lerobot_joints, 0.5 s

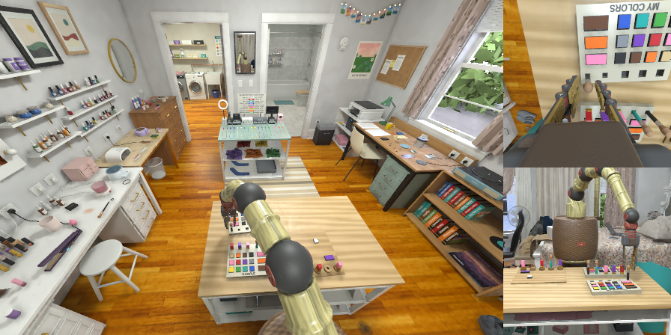R joints -11 53 24 62 0 42 19, 733 140 100, -1 -1 -100, -12 -99 1, 35. Torso joints 387. Base. Camera 66 172 1091, 76 -20 -62, -25 -97 0
{"j1.pos": -11.3, "j2.pos": 52.9, "j3.pos": 23.8, "j4.pos": 61.8, "j5.pos": -0.5, "j6.pos": 41.7, "j7.pos": 18.7, "grip.pos": 27, "t1.pos": 387.0, "forward.pos": 0.0, "left.pos": 0.0, "turn_left.pos": 0.0}

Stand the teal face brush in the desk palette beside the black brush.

{"j1.pos": -11.0, "j2.pos": 48.4, "j3.pos": 23.9, "j4.pos": 64.7, "j5.pos": -0.5, "j6.pos": 43.2, "j7.pos": 18.4, "grip.pos": 27, "t1.pos": 387.0, "forward.pos": -0.1, "left.pos": 0.0, "turn_left.pos": 0.0}
